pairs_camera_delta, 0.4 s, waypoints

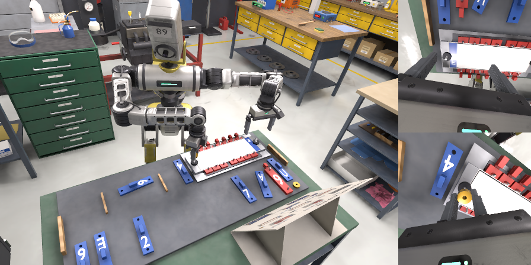R -20 97 1090, -8 77 63, 34 -57 74, 28. L 266 -14 1114, -7 77 63, -94 15 -29, 110. Base. Camera 860, 7 -77 -63

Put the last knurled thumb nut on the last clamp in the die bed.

R: position x=+1 y=+2 z=+2 rotation rx=+0.1 ry=-1.2 rz=-1.1 grip=-28 | L: position x=+0 y=+0 z=+0 | base forward=+0 left=+0 turn_left=+0.0
